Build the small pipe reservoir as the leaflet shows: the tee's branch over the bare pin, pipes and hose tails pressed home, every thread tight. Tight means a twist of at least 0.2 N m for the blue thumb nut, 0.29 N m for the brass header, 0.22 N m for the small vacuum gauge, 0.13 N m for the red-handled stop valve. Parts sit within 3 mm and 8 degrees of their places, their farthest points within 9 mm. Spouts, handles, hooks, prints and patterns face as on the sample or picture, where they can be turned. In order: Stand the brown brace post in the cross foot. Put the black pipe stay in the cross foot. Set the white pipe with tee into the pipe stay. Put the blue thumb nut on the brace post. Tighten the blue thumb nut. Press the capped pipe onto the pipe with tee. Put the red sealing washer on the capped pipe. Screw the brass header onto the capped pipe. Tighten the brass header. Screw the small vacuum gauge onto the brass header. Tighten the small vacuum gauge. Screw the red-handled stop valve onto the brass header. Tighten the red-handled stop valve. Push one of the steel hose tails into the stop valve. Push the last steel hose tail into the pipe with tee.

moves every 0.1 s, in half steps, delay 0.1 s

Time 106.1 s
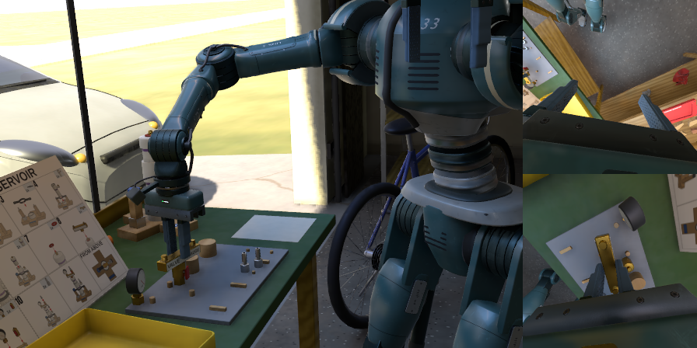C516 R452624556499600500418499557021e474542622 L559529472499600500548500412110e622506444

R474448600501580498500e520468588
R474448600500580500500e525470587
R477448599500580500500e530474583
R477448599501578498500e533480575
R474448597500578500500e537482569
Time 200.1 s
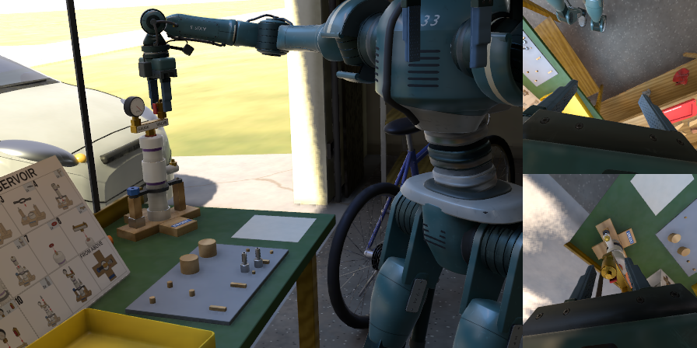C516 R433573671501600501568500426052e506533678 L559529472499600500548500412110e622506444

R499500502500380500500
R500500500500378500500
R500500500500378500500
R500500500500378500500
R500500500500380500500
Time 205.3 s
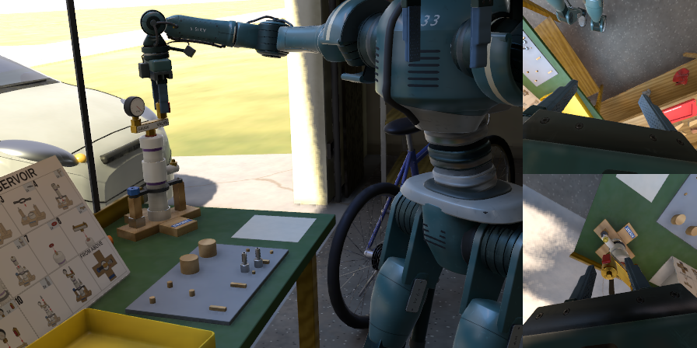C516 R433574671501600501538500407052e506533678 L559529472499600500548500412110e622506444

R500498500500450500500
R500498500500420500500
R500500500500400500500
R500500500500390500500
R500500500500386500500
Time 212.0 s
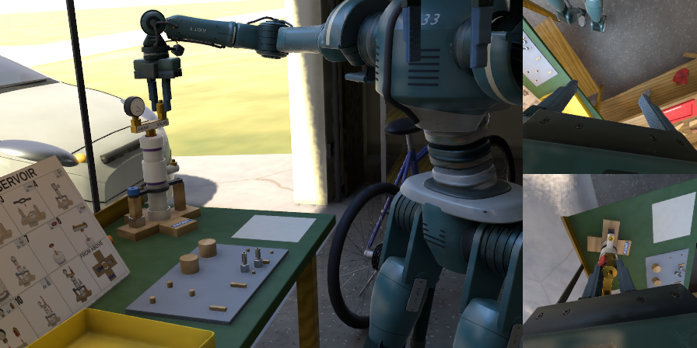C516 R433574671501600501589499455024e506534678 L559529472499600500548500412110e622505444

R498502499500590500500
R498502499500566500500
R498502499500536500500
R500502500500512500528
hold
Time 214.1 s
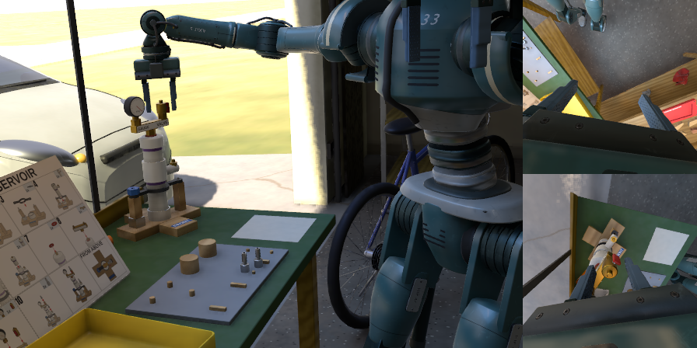C516 R433574671502600501598498520052e506534678 L559529472499600500548500412110e622505444

R500500500499392502500
R500500500499394502500
R500500500500394500500
R500500500500392500500
R500500500500390500500
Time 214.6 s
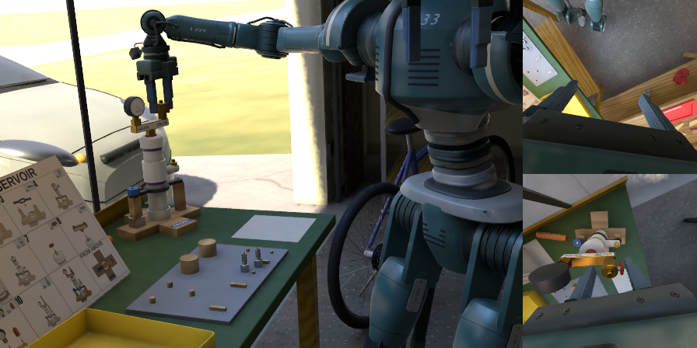C516 R433574670501600500538499592052e506534678 L559529472499600500548500412110e622505444

R500500500502396501500
R500500500502416501500
R499500502500438500500
R500500500500466500500
R500500500500488500460
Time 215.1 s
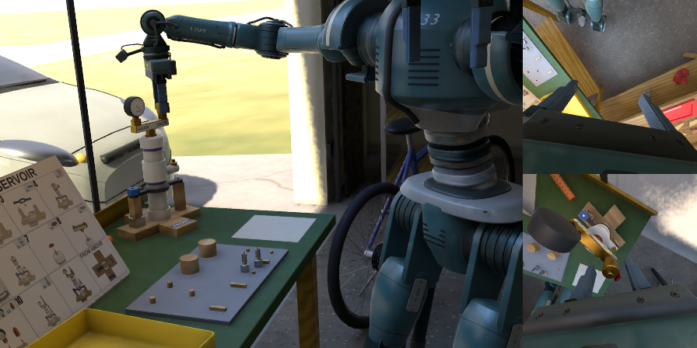C516 R433574671501600501464500593052e506534678 L559529472499600500548500412110e622505444

R500500500500498500460
R500500500500500500460
R500500500500500500461
hold
hold
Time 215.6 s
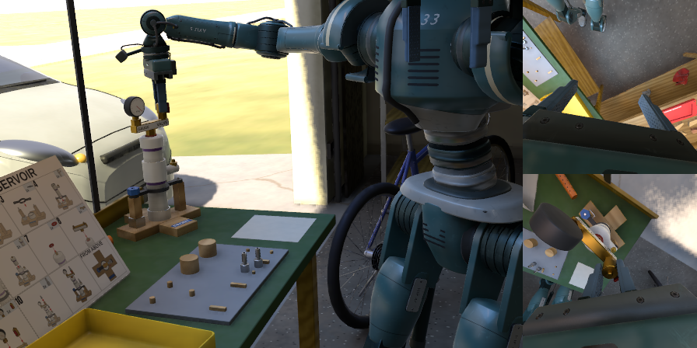C516 R433574671501600501462500592024e506534678 L559529472499600500548500412110e622505444

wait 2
R500502500500536500500
R498504499500574500500
R498508499498600499500
R498510499500610500500
R498510499500616500500
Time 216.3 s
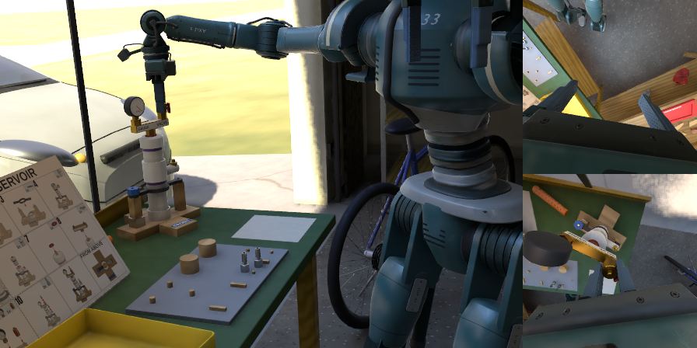C516 R433574671501600501506499600024e505534678 L559529472499600500548500412110e622505444

R498512499498612499500
R498512499500594500500
R498512499500574500500
R498512499498556499500
R498512499498540499500
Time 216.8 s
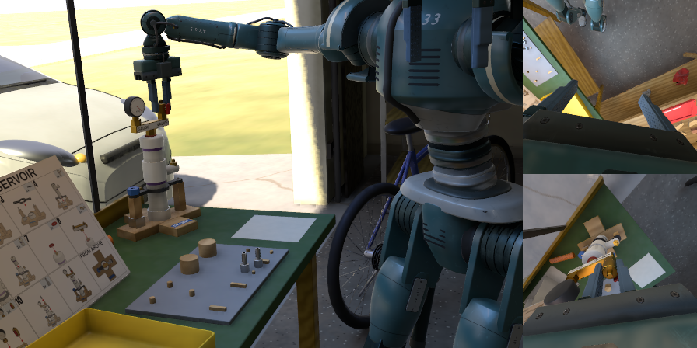C516 R433574671501600501582499557024e505534678 L559529472499600500548500412110e622505444

R498512499500522500500
hold
hold
R496506500
R497502501498500499510
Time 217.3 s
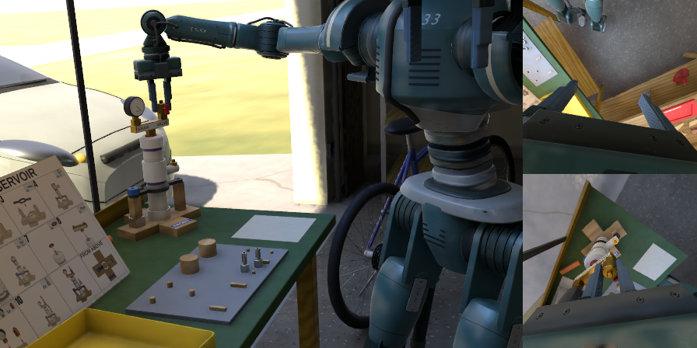C516 R433574671501600501591499542024e506534678 L559529471499600500548500412110e622505444

R497500501
hold
hold
R501496498
R500478500
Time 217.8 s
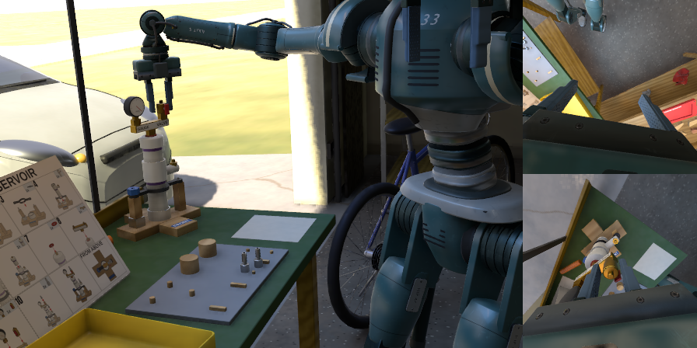C516 R433574671502600500591498542034e505535678 L559529472499600500548500412110e622505444

R500456500
R502438497
R504434493502498501500
R514458478502492501500
R525494461500486500500
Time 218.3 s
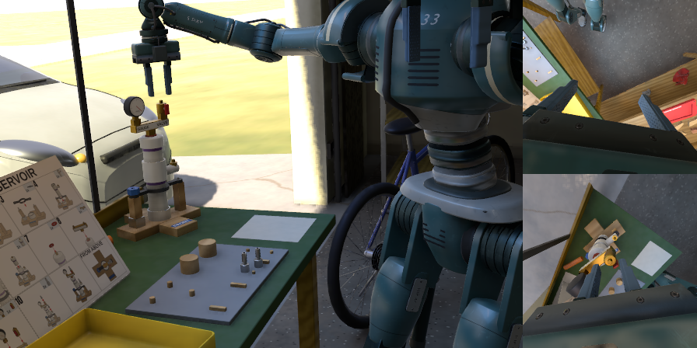C516 R434562670501600500591499542034e502535676 L559529472499600500548500412110e622505444

R539532439500478500500
R552558419500472500500
R561570408498470499500
R562574407497470498500
R560574406498470499500
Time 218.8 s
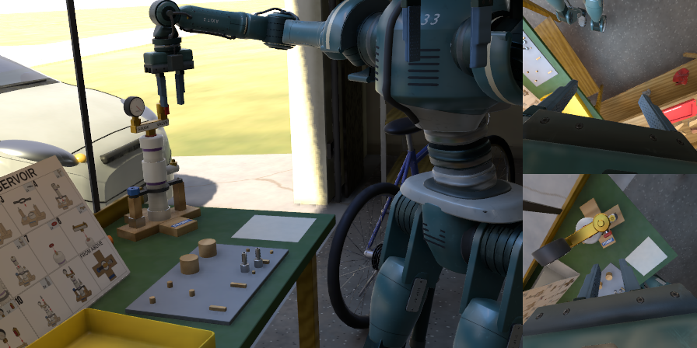C516 R444570653500600502580499560034e512528682 L559529472499600500548500412110e622505444

R560574406498468499500
R559572407497468501500
R559572407497470501497
R559572407498470499497
R558570409498468499500
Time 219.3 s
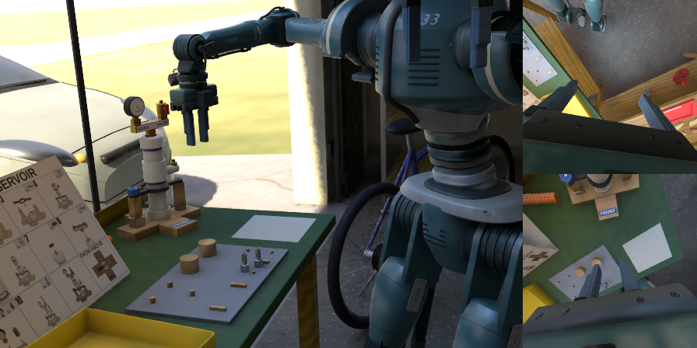C516 R460589629500600501560499580031e512528682 L559529472499600500548500412110e622505444

R558570409498468499500
R559570407499470502500e460566465
R558570409499470502500
R556568408500470500500
R558570409498470499500
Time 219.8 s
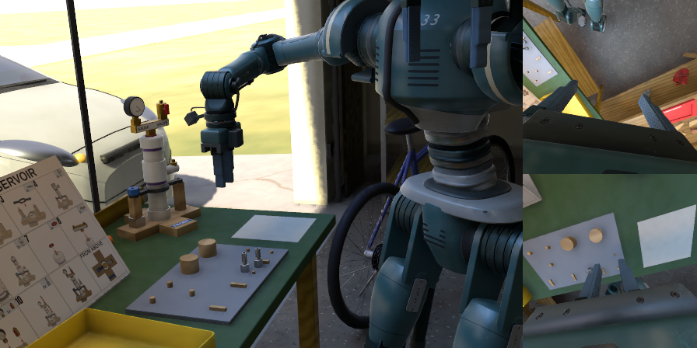C516 R475608605499600501536500593031e502545674 L559529472499600500548500412110e622506444

R557570411498470499500
R549568427500474500500
R535564444499480502500
R520554468
R508538488498496499500
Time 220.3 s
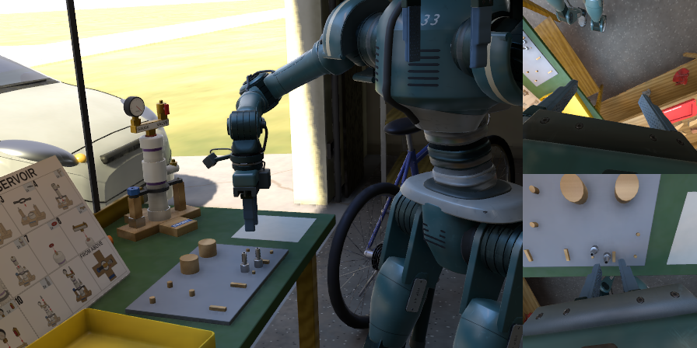C516 R488626584500600501512499599031e496566658 L559529472499600500548500412110e622506444

R502520497
R500506500500500500500
hold
hold
hold
R501512498
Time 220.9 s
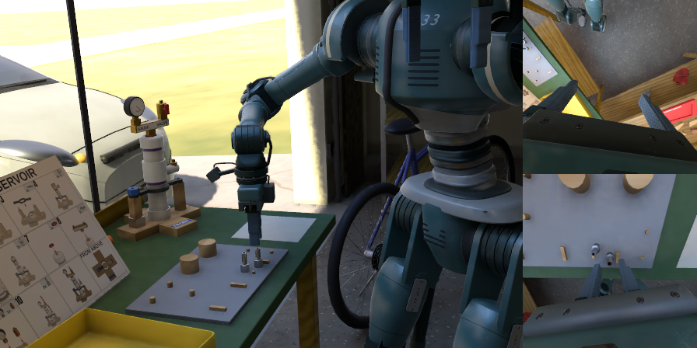C516 R490632583500600500510500599031e497568657 L559529472499600500548500412110e622506444

R502526497
R501534498
R500532500
R500528500
R500520500
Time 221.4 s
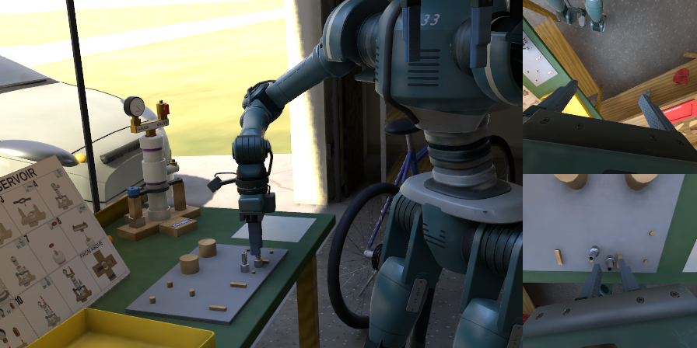C516 R490638582500600500510500599031e498571656 L559529472499600500548500412110e622506444

R500510500
hold
hold
R500500500500500500469
hold
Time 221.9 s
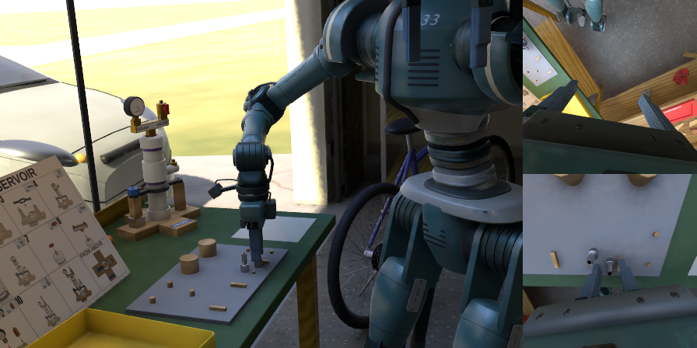C516 R490641582500600500510500600031e498572655 L559529472499600500548500412110e622506444

hold
hold
hold
hold
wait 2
R500478500
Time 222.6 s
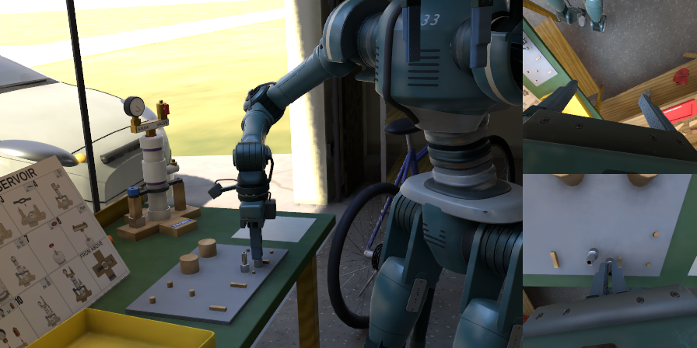C516 R490641582500600500510500599008e498572655 L559529472499600500548500412110e622506444

R498454503
R488434519
R477426535
R462424559500502500500
R452426576
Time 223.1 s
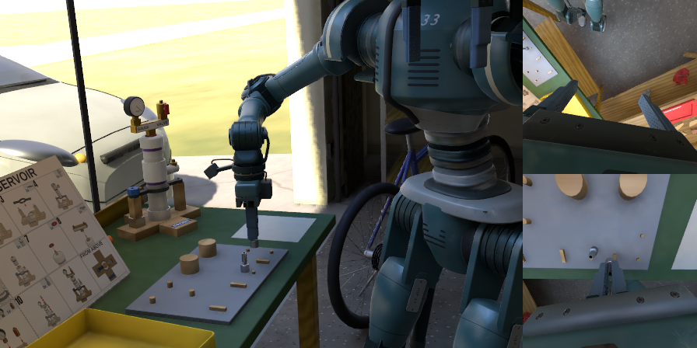C516 R487628586500600500510500599008e497565660 L559529472499600500548500412110e622506444

R446426584500502500500
R445424586
R445424586503502499500
R443426585
R443426585500502500500
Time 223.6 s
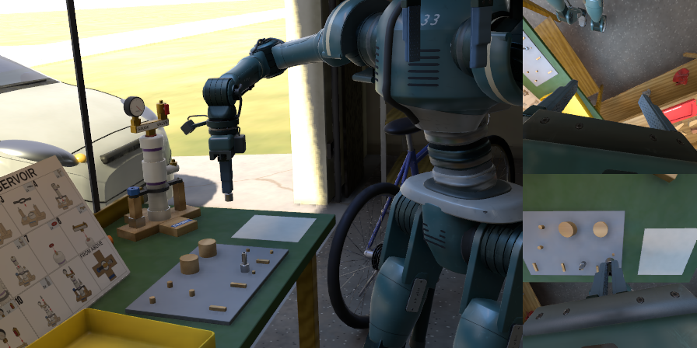C516 R474608607500600500512500599008e503543676 L559529472499600500548500412110e622506444

R445426586500502500500
R445426586
R446428584502502501500
R443426585
R443426585500502500500
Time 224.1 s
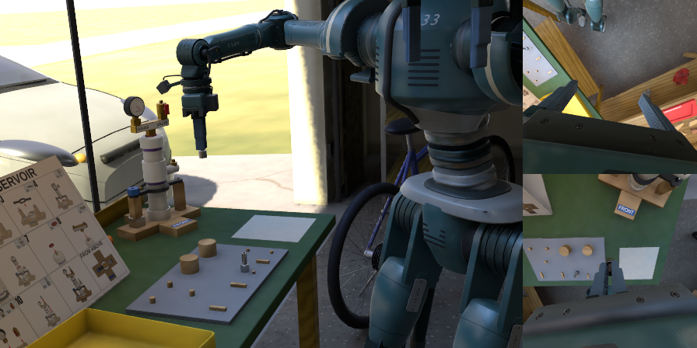C516 R459588630500600500514500599008e512528683 L559529472499600500548500412110e622506444

R445426586501502498500
R445426586503502499500
R443426585502502501500
R445428583502502501500
R461450561
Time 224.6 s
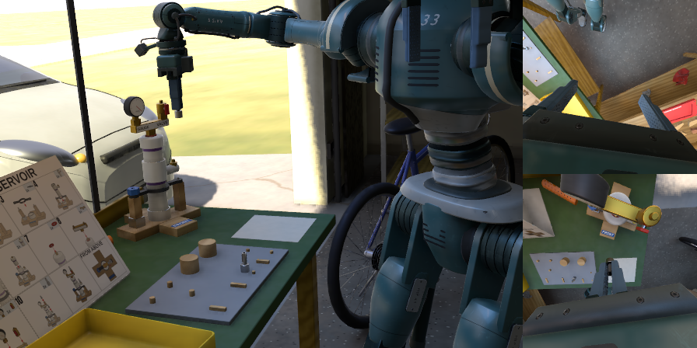C516 R444568653501600500515500599008e511529682 L559529472499600500548500412110e622506444

R477472535
R484478525e481508488
R483480523502502501500e484500488 Le500498500
R483480523e486490489 Le500500500
R483482523e488486490 Le500502500
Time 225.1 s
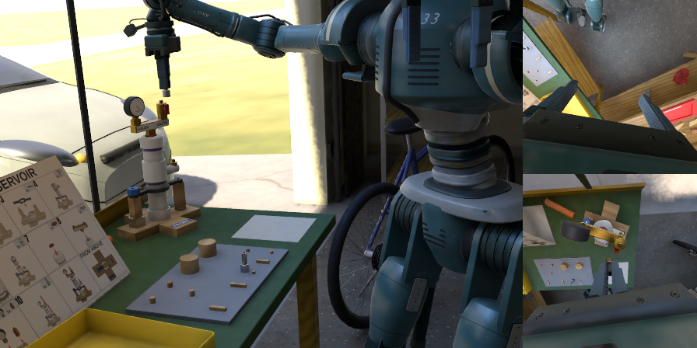C516 R438558664501600500517500599008e504533677 L559529472499600500548500412110e622505444

R482484529e486488489
R481492530e488490490 Le502498501
R487510520
R494520510
R498518503
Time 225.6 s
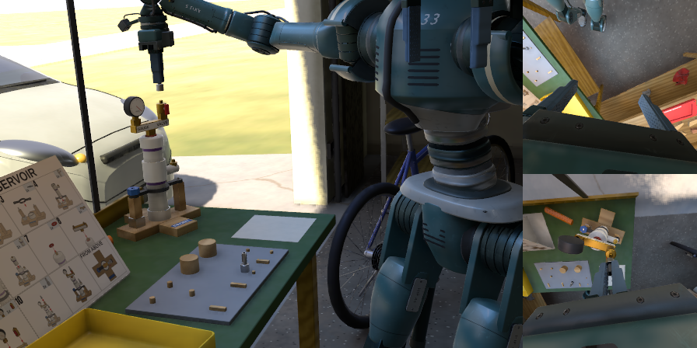C516 R433556670501600500517500599008e502530675 L559529472499600500548500412110e622505444

hold
hold
hold
hold
R501508498500502500500
R501518498
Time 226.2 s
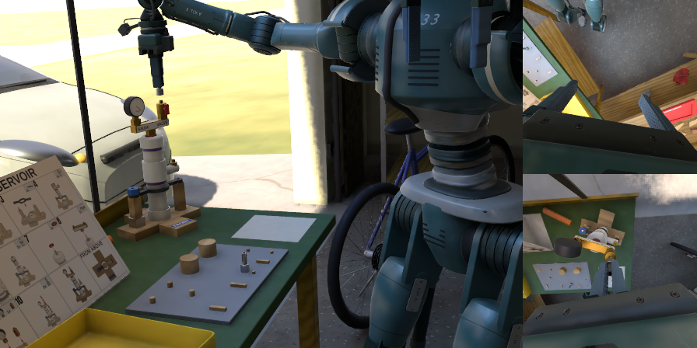C516 R433559671501600500517500599008e502531676 L559529472499600500548500412110e622505444

R500522500501502498500
R500520500
R500518500
R500516500
R500508500
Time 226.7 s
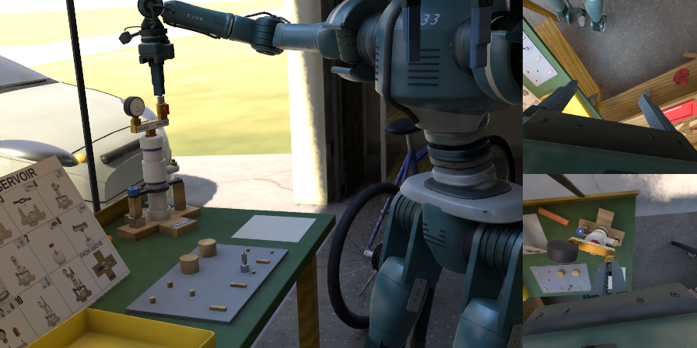C516 R433563671501600501518499598008e503531677 L559529472499600500548500412110e622505444

R500508500500500500500
hold
hold
R500514500
R500520500
R498526499
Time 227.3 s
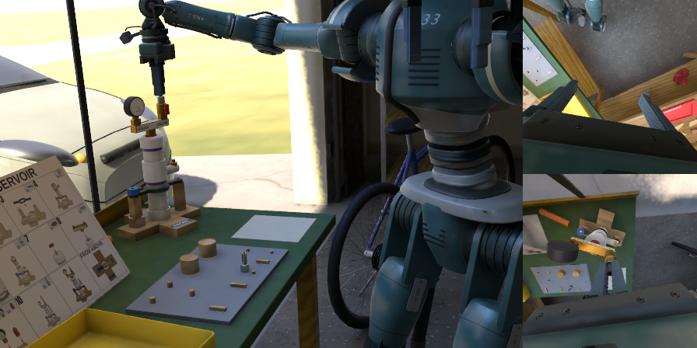C516 R433564671500600501518499598008e504531677 L559529472499600500548500412110e622505444

R498530499
R498536499
R498540499
R498538499
hold
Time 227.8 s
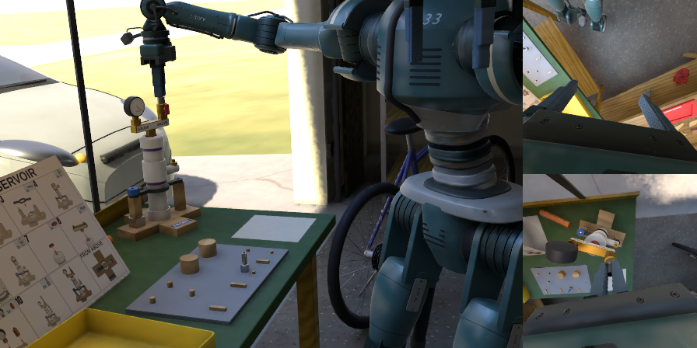C516 R433565671499600501519499598009e505531678 L559529471499600500548501412110e622505444

R498534499
hold
hold
R498538499
R498540499
R498544499
R498548499
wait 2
R493506503498500499500
hold
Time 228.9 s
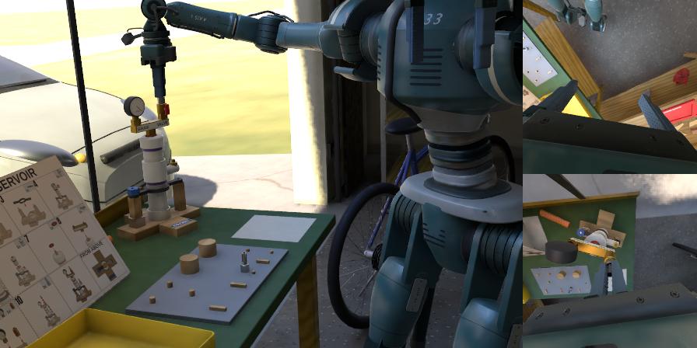C516 R433565671499600501519499598008e505531678 L560530471499600500548501412110e622505444

hold
R497508501501500503500
hold
R494508501500500500500
hold
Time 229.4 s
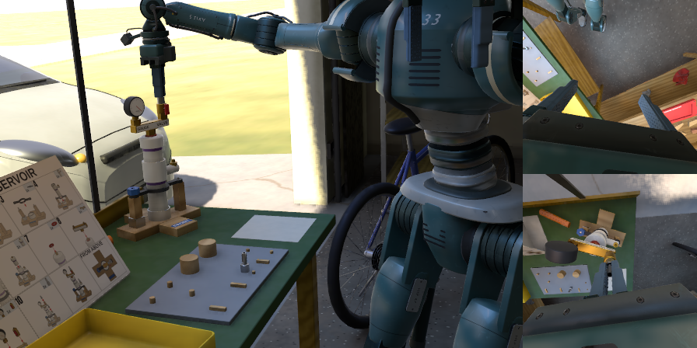C516 R433565671500600500519500598008e505531678 L559529471499600500548500412110e622505444

R494508501500500500500
hold
R494510501
R494508501500500500500
R494506501
R494504501
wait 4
R497500501
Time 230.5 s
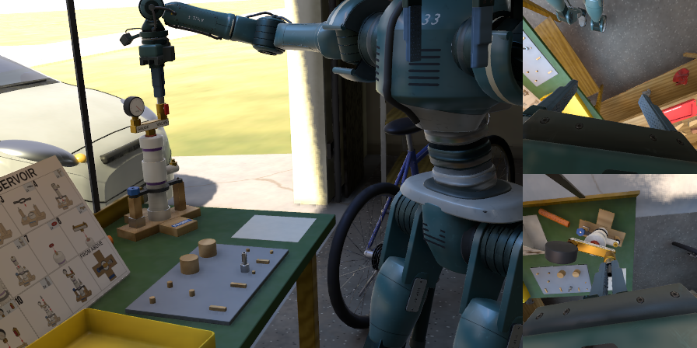C516 R433565671501600501519499598008e504531677 L559529472499600500548500412110e622505444

R499496502
hold
R499494502
R499494502500500500500
hold
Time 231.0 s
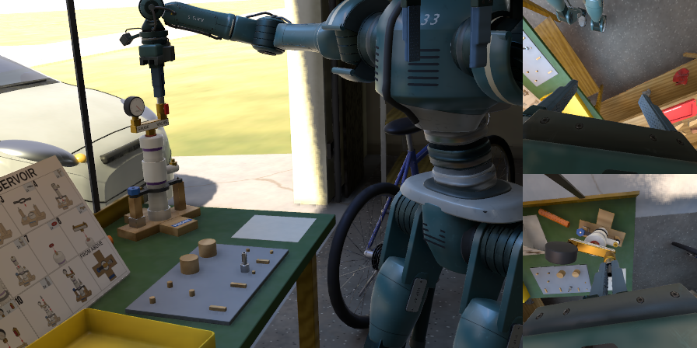C516 R433565671501600501518499598008e504531677 L559529472499600500548500412110e622505444

hold
hold
R501498498
R502500497500500500514
hold
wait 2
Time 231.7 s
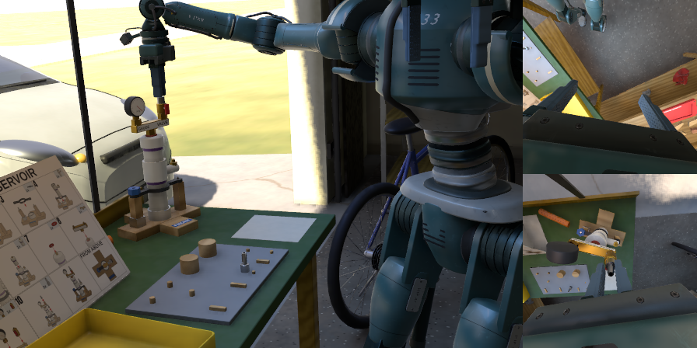C516 R433564671500600501518499598022e504531677 L559529472499600500548500412110e622505444

R500498500
R500482500
R500464500
R501460498
R503466495
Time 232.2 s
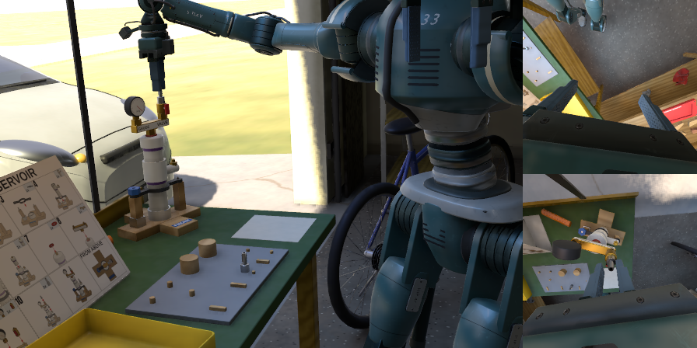C516 R433559671501600500518499598022e503531676 L559529472499600500548500412110e622505444

R504468493
R506472487e498482499 Le500500500
R515488469499502494500e505476503
R529506450498504489503e510484506 Le500496500
R542530423496506483500e511500505
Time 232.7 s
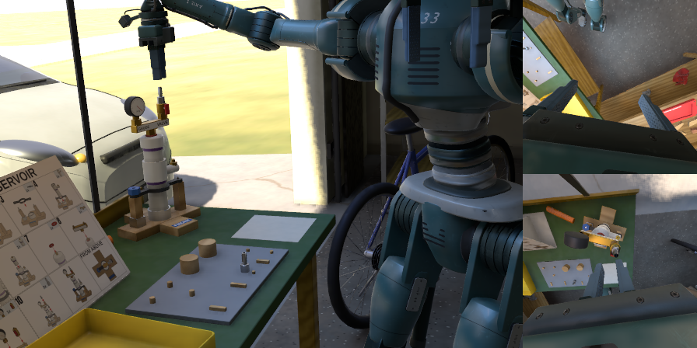C516 R436553666503600500519499598022e502528676 L559529472499600500548500412110e622505444

R550544406495506482500e508508505
R555550400494506480500e505508503
R555550400494508480500
R555550400494508480500
R553550399493508481503
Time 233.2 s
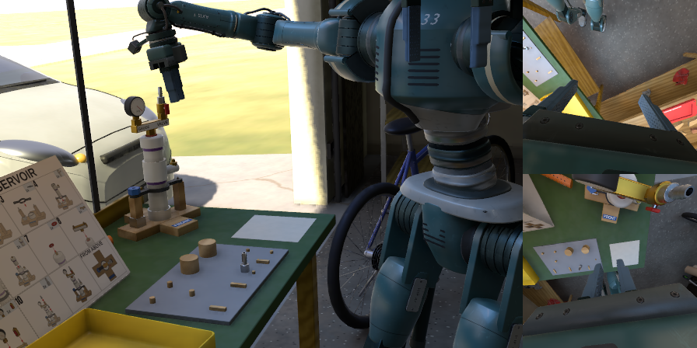C516 R449565641519598496525499597025e503529677 L559529472499600500548500412110e622505444

R554550397493506481500
R554550397493506481500
R554552397491508480500
R551558402491508480500
R547566407491508480500e471510475
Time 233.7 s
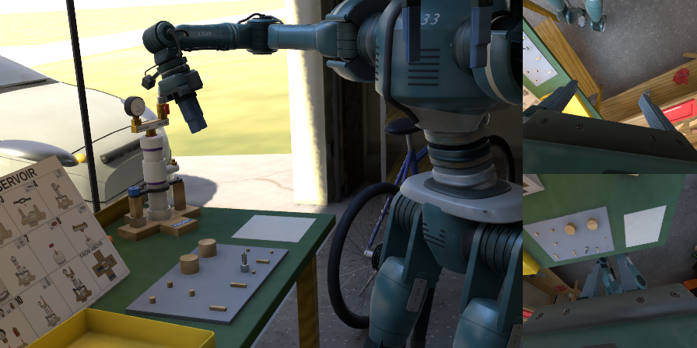C516 R463578615535593489531499595028e499531673 L559529472499600500548500412110e622505444

R546574413493508481503e468514468
R541582422492508483500e469520466
R536590428490506482500e470526465
R534594432490508482500
R533596433492508483500
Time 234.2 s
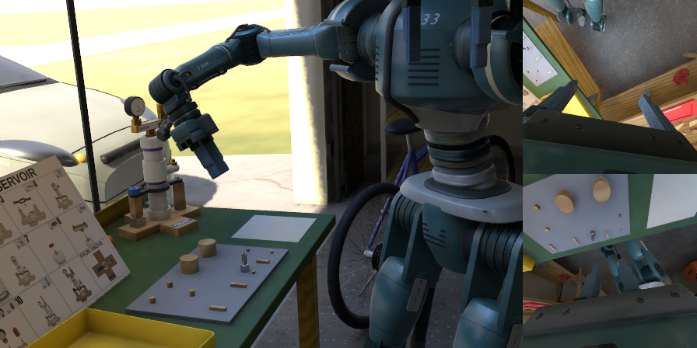C516 R474600594549585481537500593031e491535664 L559529472499600500548500412110e622505444

R533596433492508483500
R530594438491506485500
R525588450493506488500
R518578464495506492500
R510558480498502496500
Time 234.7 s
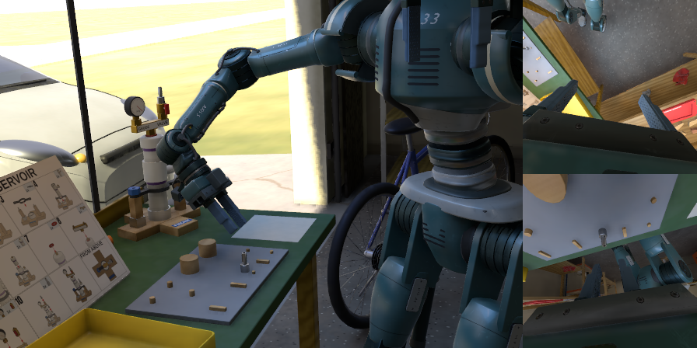C516 R482624578559576472542500591031e484548652 L559529472499600500548500412110e622505444

R503538492
R498518499
hold
hold
hold
hold
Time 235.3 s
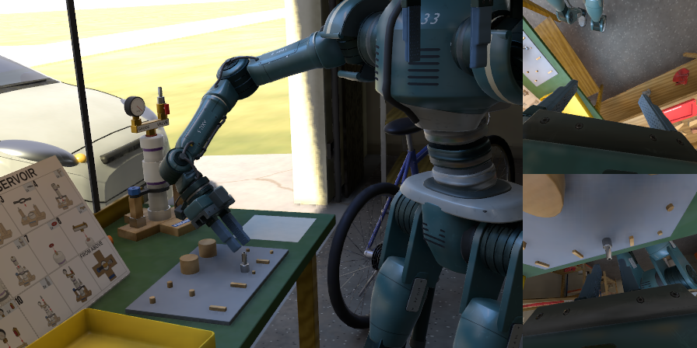C516 R483632577560575472543500590031e484553648 L559529472499600500548500412110e622505444

R506508499500502500500
R511518498501502498500
R510526499
R503530499
R500528500
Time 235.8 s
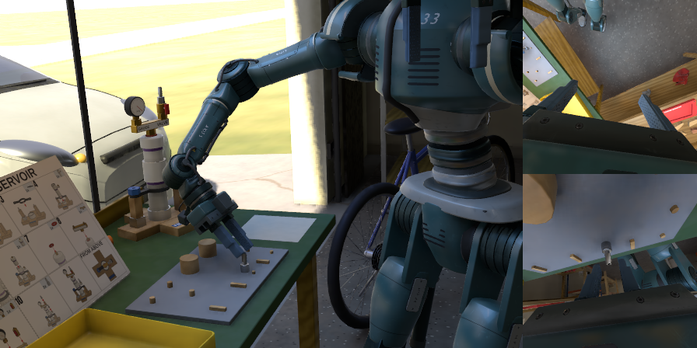C516 R484635576560575471543499590031e484554647 L559529472499600500548500412110e622505444

R500520500
R500510500
R500504500
hold
R500500500500500500469
hold
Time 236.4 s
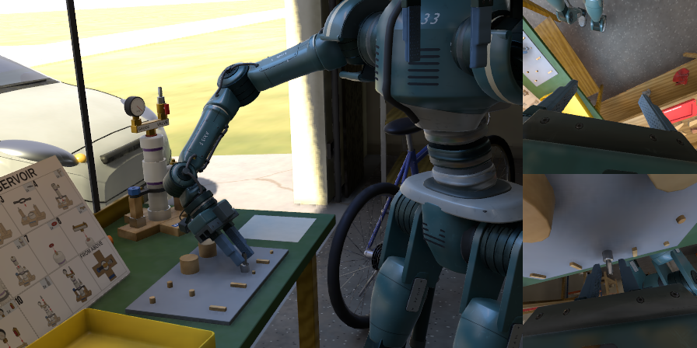C516 R484639576560575471543499590031e484556645 L559529472499600500548500412110e622505444

hold
hold
hold
hold
hold
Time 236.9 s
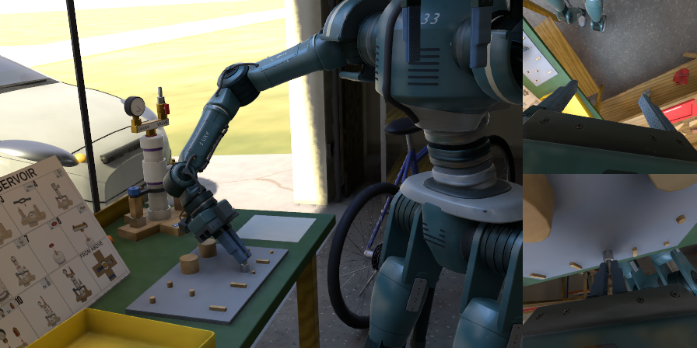C516 R484639576560575471543499590009e484556645 L559529472499600500548500412110e622505444

hold
R500478500
R500458504
R497444519500508500500
R494440539498520499500
R492446568498534499500
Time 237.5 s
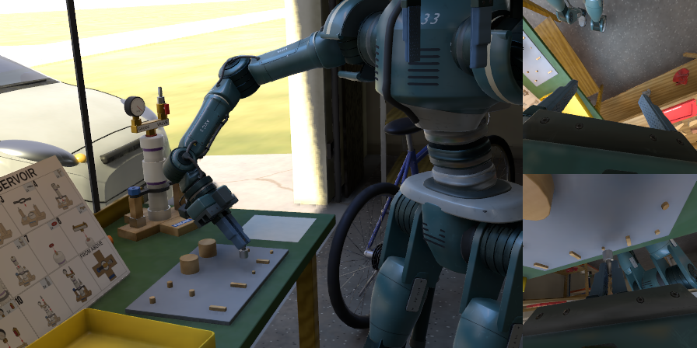C516 R484630579559575469547499588009e485552650 L559529472499600500548500412110e622505444

R489454592500544500500
R487460606501550498500
R486460607499552497500
R484460611500554500500
R484460611500554500500
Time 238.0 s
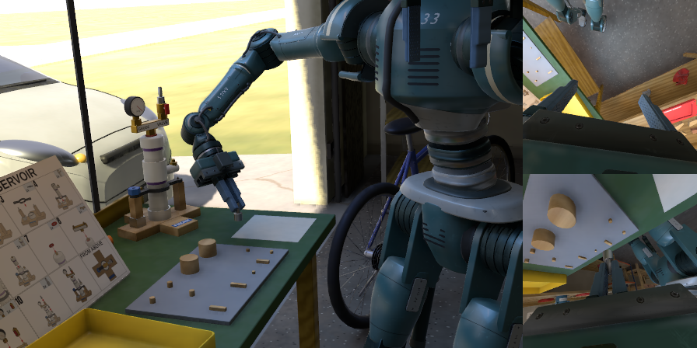C516 R481618604541574447580500560009e502539675 L559529472499600500548500412110e622505444

R480460613501552498500e592448554
R474460611501552498500e590456541
R463460609500554500500e582468531
R456460610500554500500e565472520 L500500500
R448460607500552500500e549478512
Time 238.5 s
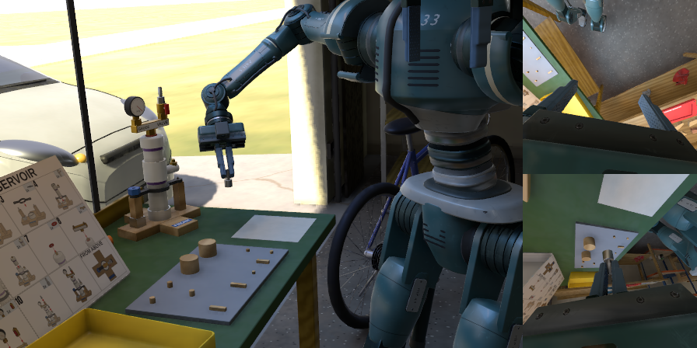C516 R474607634510575434599500515009e526526689 L559529472499600500548500412110e622505444

R441462607501554498500e538482508
R436460604500554500500e530488505
R434460603500552500500e519492503
R434460603500552500500e513494501
R435462601500552500500e504496500
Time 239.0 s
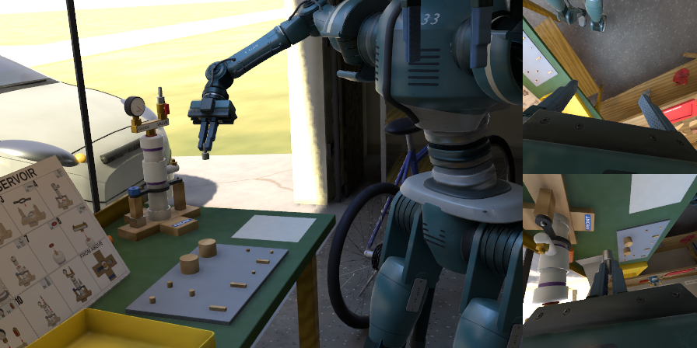C516 R458597662479575437594499467009e536522691 L559529472499600500548500412110e622505444

R437474583500552500500e498496499
R438486560500548500500e489500498
R442508520500528500500
R445524493
R459528479
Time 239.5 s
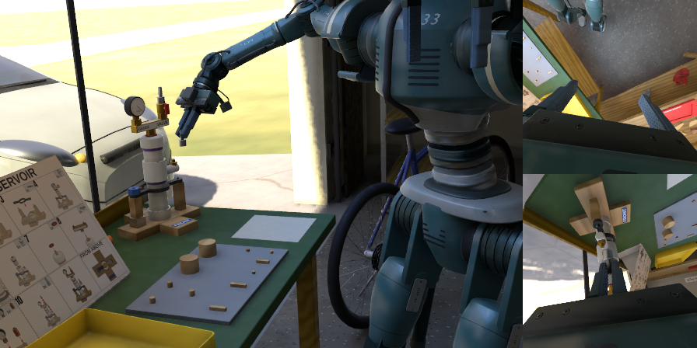C516 R441593677458575449576499435009e534522690 L559529472499600500548500412110e622505444

R475522479
R491512487
R499504494
hold
hold
hold
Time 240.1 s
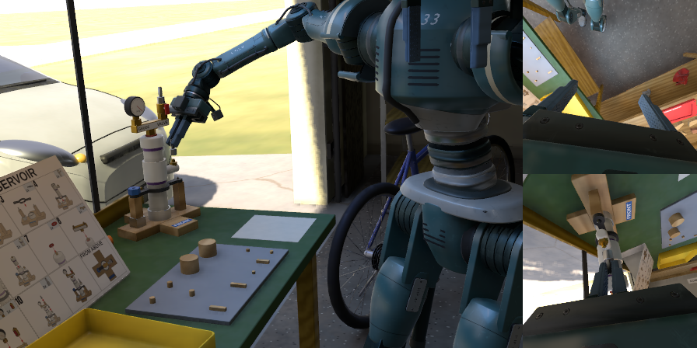C516 R437597673458575449576499435009e527525689 L559529472499600500548500412110e622505444

R497506501500498500500
R493514503502496501500
R494518501
R497518501
R500518500
R500518500
